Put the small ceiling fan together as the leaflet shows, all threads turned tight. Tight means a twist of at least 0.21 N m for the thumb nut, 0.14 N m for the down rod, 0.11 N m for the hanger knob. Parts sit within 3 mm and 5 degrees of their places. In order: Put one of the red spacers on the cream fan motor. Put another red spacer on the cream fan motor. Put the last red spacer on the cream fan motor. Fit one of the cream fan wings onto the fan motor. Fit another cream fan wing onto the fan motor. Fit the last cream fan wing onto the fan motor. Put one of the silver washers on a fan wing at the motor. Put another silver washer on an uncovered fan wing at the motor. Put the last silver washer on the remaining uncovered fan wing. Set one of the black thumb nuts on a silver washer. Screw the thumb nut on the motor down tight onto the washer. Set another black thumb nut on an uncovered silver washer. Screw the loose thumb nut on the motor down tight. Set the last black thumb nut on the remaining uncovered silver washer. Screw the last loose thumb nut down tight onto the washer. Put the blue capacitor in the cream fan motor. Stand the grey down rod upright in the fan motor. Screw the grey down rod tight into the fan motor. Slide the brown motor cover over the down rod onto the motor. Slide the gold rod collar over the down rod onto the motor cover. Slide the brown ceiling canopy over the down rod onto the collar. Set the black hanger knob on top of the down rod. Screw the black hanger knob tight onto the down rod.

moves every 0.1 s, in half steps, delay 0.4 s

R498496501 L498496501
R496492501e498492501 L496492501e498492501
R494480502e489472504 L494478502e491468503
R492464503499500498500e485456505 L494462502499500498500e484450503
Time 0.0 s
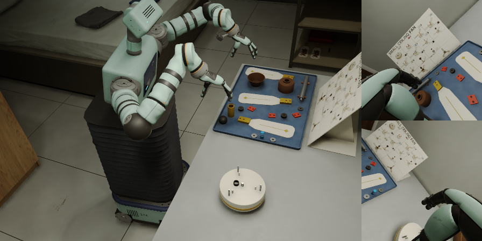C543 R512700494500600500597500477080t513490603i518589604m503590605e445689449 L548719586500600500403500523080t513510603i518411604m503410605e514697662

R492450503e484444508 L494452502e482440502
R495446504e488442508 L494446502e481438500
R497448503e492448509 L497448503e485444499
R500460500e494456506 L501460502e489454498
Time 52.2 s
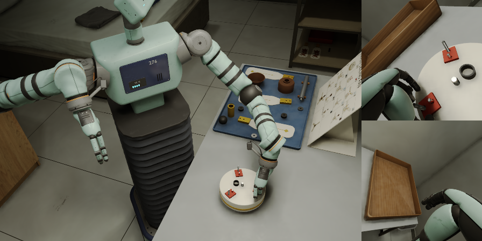C543 R428668407500600500538500408080t513490603i518589604m503590605e350648446 L545770439498599516534486593029t512490591i514433591m506463560e548727525

L499484502m500500499
L500472502
L500450502
L499438502
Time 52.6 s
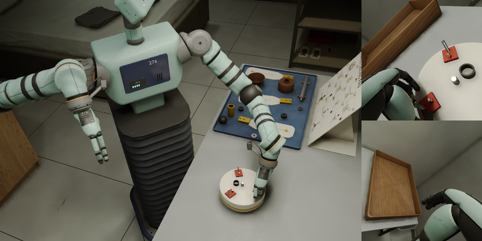C543 R428668407500600500538500408080t513490603i518589604m503590605e350648446 L545770439498599516534486593027t513488591i513433591m505464563e548727525

L499458502
L498484500
hold
hold
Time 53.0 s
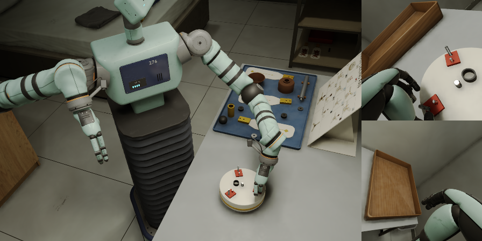C543 R428668407500600500538500408080t513490603i518589604m503590605e350648446 L545762439498599515534486593027t513488591i513433591m505464562e551724525

hold
Lt501501503i500498504m500500503
Lt502507510i500491511m499499517
Lt502515513i502483513m498481536
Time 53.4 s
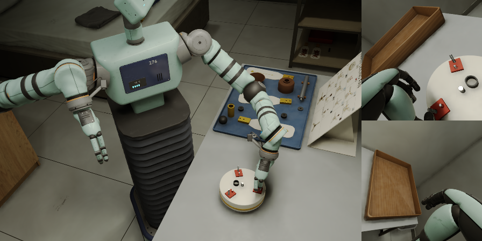C543 R428668407500600500538500408080t513490603i518589604m503590605e350648446 L545759439498599516534486593027t513488591i513433591m505464562e552723525

Lt498518510i503484509m498454539
L500496502t499515504i504488502m499454526
Lt499509500m500467508
Lt500504499m500482500
Lm500491499
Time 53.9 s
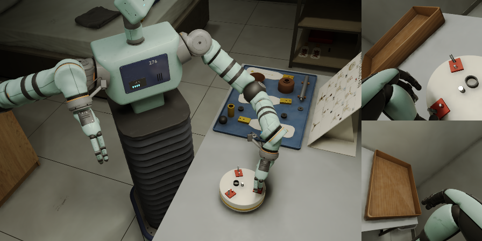C543 R428668407500600500538500408080t513490603i518589604m503590605e350648446 L545759439498599516534486593047t515498602i514419604m504457589e552723525

Li501497499
L498490509500506500500t500496501i501504500m500504500
L499476523498514500500i500504500m500505500
L498470544499524502500t500494501i500503500m500505500
